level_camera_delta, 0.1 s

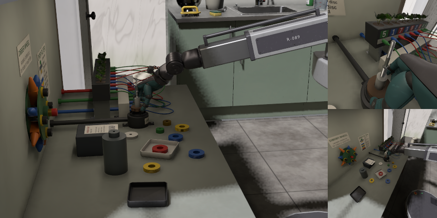R -112 609 1757, -34 90 -27, -58 2 82, 26, tips 15 14 122, 15 78 123, 6 33 81, -8 30 73, -17 31 65. Camera 1486, -1 33 94, 100 2 0

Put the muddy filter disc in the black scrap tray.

R500468500500500500485t501517497i501483498m500499496r500499496l501499496
